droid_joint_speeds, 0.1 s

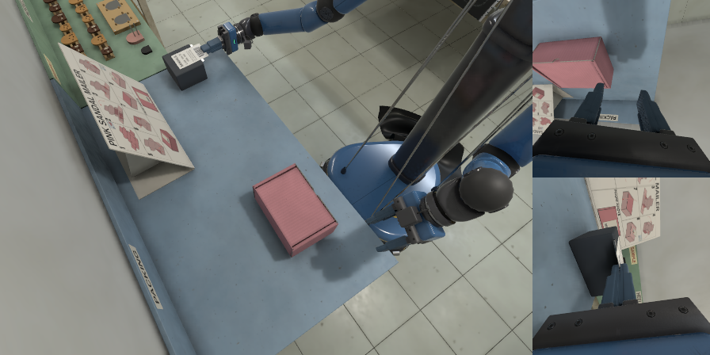R joints 61 32 34 102 -64 -27, 544 -649 876, 100 0 -1, 1 0 100, 0. L joints 6 7 128 16 -102 -20, 530 206 992, 55 -21 -81, 36 93 0, 53. Torso joints 667. Base. Camera 821 231 1657, -21 -38 -90, -84 54 -3

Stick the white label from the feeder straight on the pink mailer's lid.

[0.00, -0.01, 0.02, -0.01, 0.00, 0.01, 1.00, 0.00, 0.00, 0.00, 0.00, 0.00, 0.00, 0.43, 0.000, 0.000, 0.000, 0.00]
